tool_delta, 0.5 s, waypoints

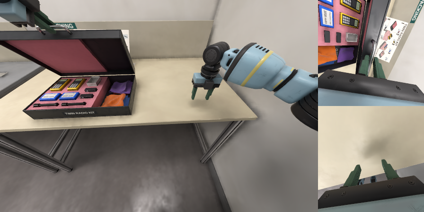R 209 348 413, 0 100 0, 100 0 -3, 61. L -392 69 472, -5 70 71, -5 -71 70, 14. Base. Head 0 45. Camera 421, 0 71 71, 100 0 0

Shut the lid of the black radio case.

R500500500501500500500 L499481498500500500499
